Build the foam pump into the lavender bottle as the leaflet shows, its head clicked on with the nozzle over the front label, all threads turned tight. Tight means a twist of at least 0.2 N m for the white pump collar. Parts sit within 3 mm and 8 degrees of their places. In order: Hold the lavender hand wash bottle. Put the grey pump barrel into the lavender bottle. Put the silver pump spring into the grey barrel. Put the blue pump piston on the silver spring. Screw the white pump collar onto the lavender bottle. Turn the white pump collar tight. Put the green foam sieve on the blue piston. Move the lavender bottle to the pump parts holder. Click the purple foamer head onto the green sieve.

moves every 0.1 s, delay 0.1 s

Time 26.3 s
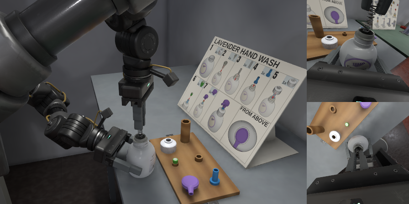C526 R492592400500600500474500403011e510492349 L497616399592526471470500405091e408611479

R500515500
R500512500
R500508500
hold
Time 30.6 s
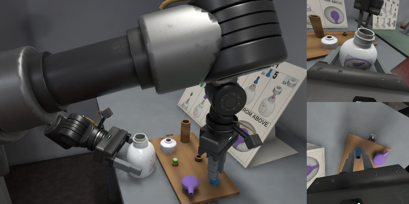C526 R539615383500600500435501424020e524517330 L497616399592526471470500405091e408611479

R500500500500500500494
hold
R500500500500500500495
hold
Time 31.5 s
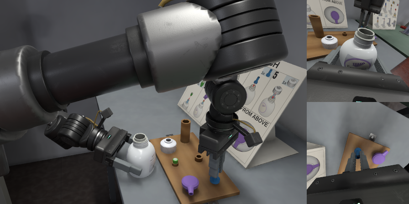C526 R539612383500600501435501424014e523515329 L497616399592526471470500405091e408612479

R484462506
R468458512
R452462517499500501500
R443466521e488473516
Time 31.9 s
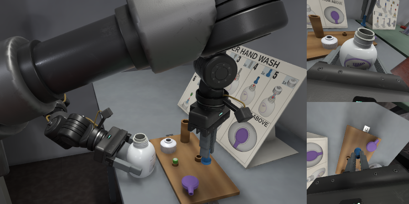C526 R530599386501600501435501424014e521508329 L497616399592526471470500405091e408611479

R438473523e488477522
R437480523e487480526
R441488521
R448494519
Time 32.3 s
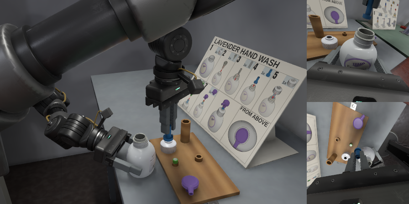C526 R507589395500600500435500424014e517499336 L497616399592526471470500405091e408611479

R461498514
R474500509
R487501505
R495501502
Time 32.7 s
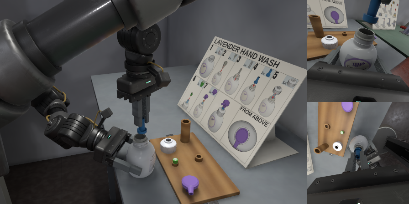C526 R493588400500600500435500424014e513496346 L497616399592526471470500405091e408612479

hold
hold
R500503500
R500507500
R500513500
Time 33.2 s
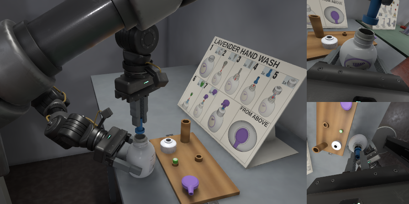C526 R492588400500600500435500424014e513496346 L497616399592526471470500405091e408612479

R501516500
R501514500
R500509500
R500505500
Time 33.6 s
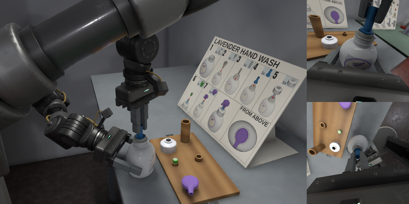C526 R492594400500600500435500424014e515501348 L497616399592526471470500405091e408612479

hold
hold
hold
R500500500500500500511
hold
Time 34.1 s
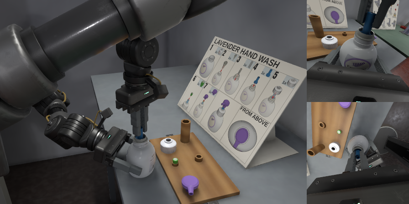C526 R492595400500600500435500424014e515501348 L497616399592526471470500405091e408612479

hold
hold
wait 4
R500495500500499500532
R501489501
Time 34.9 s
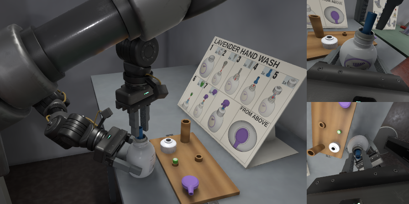C526 R492595400500600500435500424025e515501348 L497616399592526471470500405091e408612479

R503478503500496500500
R509472508500493500500
R523481522500486500500e491487508
R536500535500480500500e493500523
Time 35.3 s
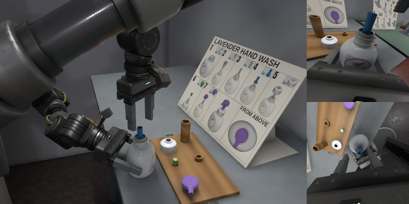C526 R495586402500600500441500419057e512495348 L497616399592526471470500405091e408612479

R540526539500477500500
R536543534500476500500 L501501501500501500500
R526548524500479499500
R517543516501483499500
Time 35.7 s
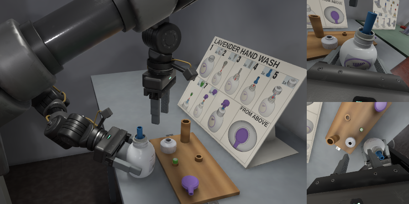C526 R507593414499600500464499407057e512501357 L497616399592526470469500405091e408611479

R508531508501488499500
R503520503500493500500
R500510500500497500500
hold
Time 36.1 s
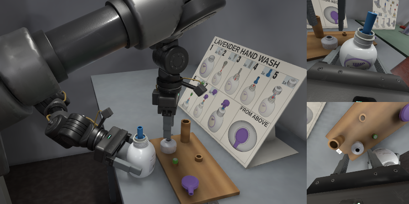C526 R512606419500600500482500402057e513509363 L497616399592526470469500405091e408611480

hold
hold
R501505501
R501511501
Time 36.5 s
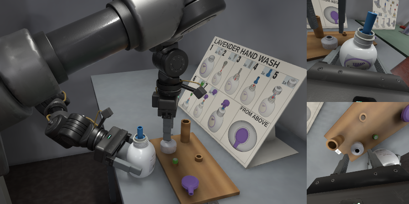C526 R512607418500600500483500402057e513510363 L497616399592526470469500405091e408611480

R500522501
R500529500
R500527500
R500518500
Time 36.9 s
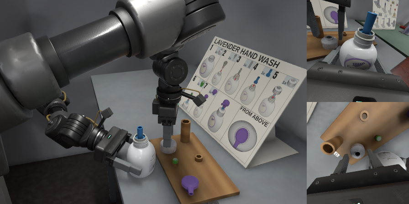C526 R512615419500600500482500402057e514515365 L497616399592526470469500405091e408611480

R500509500
hold
hold
hold
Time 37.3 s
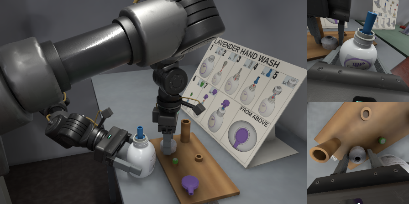C526 R512620419500600500482500402057e515519366 L497616399592526470469500405091e408611480

R500500500500500500496
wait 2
R500500500500500500496
R500500500500500500496
R500500500500500500496
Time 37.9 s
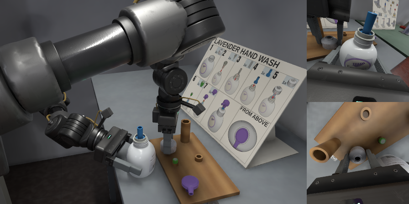C526 R512620419500600500482500402051e515519366 L497616399592526470469500405091e408611480

R500500500500500500496
R500500500500500500496
hold
R500500500500500500496
R500497500
R500492500500499500500
R501480500500497500500
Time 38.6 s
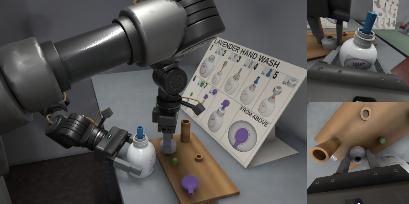C526 R512619419500600500482500402047e515518365 L497616399592526470469500405091e408611480

R501465500500496500500
R499450498500493500500
R495439495500490500500
R485439485500484500500e488452478
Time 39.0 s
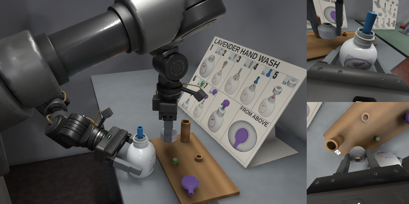C526 R512604418500600500490500401047e512505361 L497616399592526470469500405091e408611480

R471448471500477500500e489454470
R462465462499474500500
R461483460499476501500
R469495468499481501500
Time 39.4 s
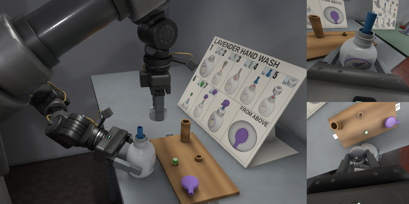C526 R500586408501600501519500402047e509491350 L497616399592526470469500405091e408611480

R479500479499488501500
R489501489499493501500
R495501495
hold
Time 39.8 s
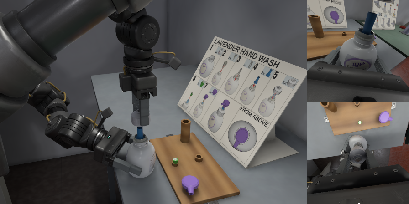C526 R493585400500600500534500406047e509490346 L497616399592526470469500405091e408611480

R500501500
hold
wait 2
R500504501
R500510501501500500500
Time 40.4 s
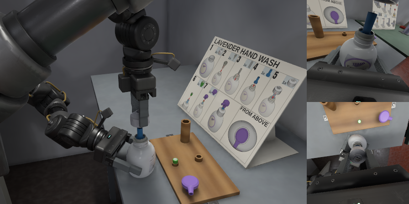C526 R492586400500600500534500406047e509490346 L497616399592526470469500405091e408611480

R500519500
R500527500
R500530500
R500527500
